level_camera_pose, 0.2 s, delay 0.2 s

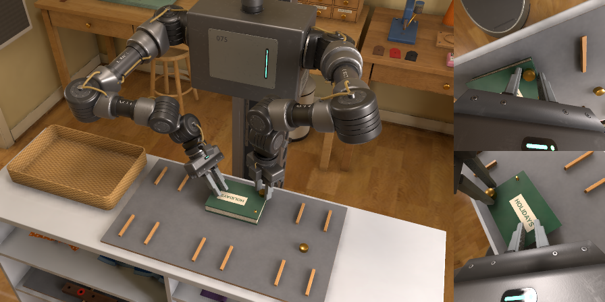R -26 1002 967, 49 76 -43, -66 0 -75, 20. L 99 1001 958, 0 100 0, 59 0 -81, 33. Base. Camera 1053, 0 66 75, 100 1 0
R493750492549576457434500425020 L525750490500600500559500419033 B500500500

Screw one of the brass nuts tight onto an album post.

R493751492548577458435499424020 L525750489500600500498500400013
